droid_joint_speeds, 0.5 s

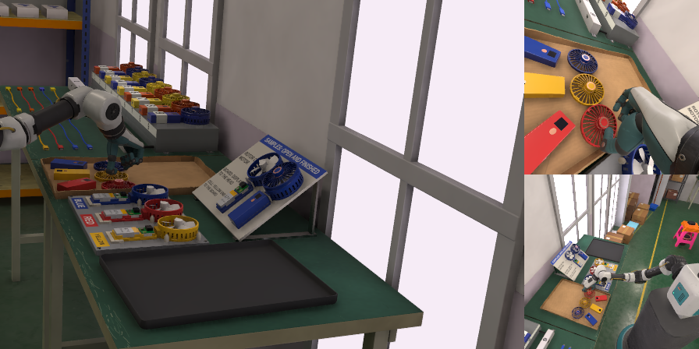R joints 15 25 90 32 -69 -12, 521 -359 49, 0 0 -100, 98 20 0, 21, tips 17 21 107, 17 72 108, 7 44 74, -10 40 66, -21 39 59. Torso joints 454. Base. Camera -831 -1784 645, 78 56 -28, 60 -79 9

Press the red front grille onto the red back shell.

[0.00, -0.02, 0.00, -0.05, 0.00, 0.05, 0.78, 0.000, 0.000, 0.000, 0.000, 0.000, 0.000, 0.000, 0.000, 0.000, 0.000, 0.000, 0.000, 0.000, 0.000, 0.000, 0.000, 0.000, 0.000, 0.000]
